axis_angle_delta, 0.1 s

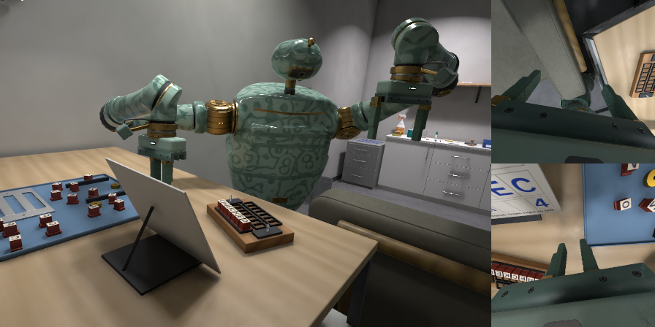R 445 -397 77, 5 -2 -100, -69 -72 -2, 25. L 512 142 231, 0 0 -100, 0 -100 0, 110. Base. Camera 1079 -331 301, -95 20 -24, 19 98 6

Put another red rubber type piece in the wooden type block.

right position: -3.5 -5.4 -0.1; rotation: 0.00 0.05 -1.00 19.5
left position: 0.0 0.0 0.0; rotation: 0.52 -0.85 0.08 0.1
base: 0.0 0.0 0.0
